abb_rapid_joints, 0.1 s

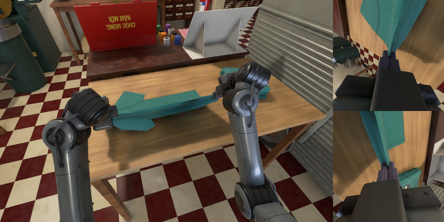R joints 45 10 2 95 35 -107 -127, 660 -362 914, 60 0 -80, 80 0 60, 6. L joints 48 -14 -4 90 -49 -108 -36, 658 74 913, 60 0 -80, -80 0 -60, 6. Torso joints 200. Base. Head -16 46. Camera 237 -22 1335, 67 -19 -72, -28 -96 0
T_ROB_R: MoveAbsJ [45.0,10.3,1.5,95.3,35.3,-107.0,-127.0], vmax, fine, tool0;
T_ROB_R: g_MoveTo 5.7;
T_ROB_L: MoveAbsJ [47.5,-14.3,-3.7,90.0,-49.4,-107.7,-35.8], vmax, fine, tool0;
T_ROB_L: g_MoveTo 6.0;
Set_torso [199.9];
Set_base [0.0,0.0,0.0];
Set_head [-16.1,46.0];

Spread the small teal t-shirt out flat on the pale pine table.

T_ROB_R: MoveAbsJ [41.7,9.7,2.5,99.2,35.9,-106.1,-127.8], vmax, fine, tool0;
T_ROB_R: g_MoveTo 7.2;
T_ROB_L: MoveAbsJ [44.3,-12.5,-6.8,94.1,-45.1,-106.7,-38.1], vmax, fine, tool0;
T_ROB_L: g_MoveTo 7.2;
